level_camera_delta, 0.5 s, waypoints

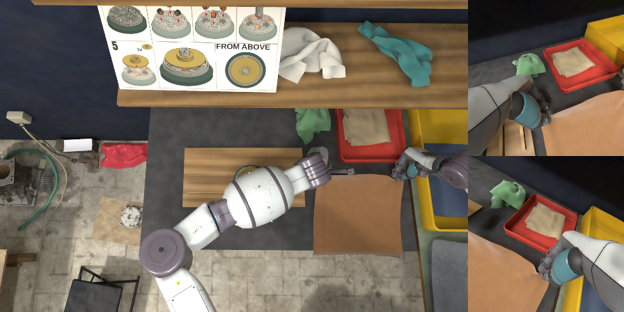R 575 1128 230, -14 93 -35, -1 35 94, 0, tips 21 51 153, 34 62 155, 6 64 154. L 315 1126 234, 34 88 -32, 0 -34 -94, 0, tips 20 -50 154, 30 -64 155, 6 -61 155. Base. Camera 1209, 0 97 26, 100 0 0

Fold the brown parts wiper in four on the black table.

R500500508t503522491i496484493m500494497 L500500512498500500500t504477492i499517493m500507497
